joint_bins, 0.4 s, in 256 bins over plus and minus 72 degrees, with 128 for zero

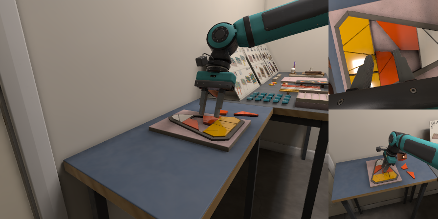R joints -30 3 101 23 71 96, 580 396 52, -10 37 -93, 95 31 2, 36. Camera 229 828 229, 77 -57 -29, -61 -79 -4

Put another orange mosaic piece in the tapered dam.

131 125 130 117 131 81 84
